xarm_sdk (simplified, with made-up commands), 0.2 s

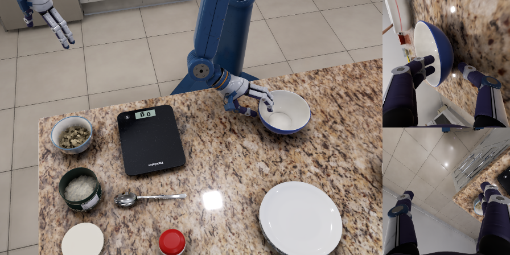R 659 -225 204, 0 0 -100, 0 100 0, 126, tips 0 -75 146, 12 74 147, -12 74 147. L 471 374 51, -27 74 -62, 21 -58 -79, 45, tips 0 31 145, 12 -30 147, -12 -30 147. Camera 1142 541 902, -49 -30 -82, -53 85 1
right.set_servo_cartesian([659.4, -224.8, 204.3, 180.0, -0.2, 180.0])
right.set_gripper_position(850)
right.move_thumb(0.0, -74.9, 145.6)
right.move_index(11.5, 73.6, 146.7)
right.move_middle(-11.5, 73.6, 146.7)
left.set_servo_cartesian([470.7, 373.7, 51.3, -128.0, 0.1, 20.1])
left.set_gripper_position(302)
left.move_thumb(0.0, 31.5, 145.2)
left.move_index(11.5, -30.5, 146.9)
left.move_middle(-11.5, -30.5, 146.9)

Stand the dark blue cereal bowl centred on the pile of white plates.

right.set_servo_cartesian([659.6, -224.7, 204.2, 180.0, -0.1, 180.0])
left.set_servo_cartesian([471.1, 373.8, 51.4, -127.9, 0.1, 20.1])
left.set_gripper_position(241)
left.move_thumb(0.0, 27.5, 146.2)
left.move_index(11.5, -24.5, 146.9)
left.move_middle(-11.5, -24.5, 146.9)
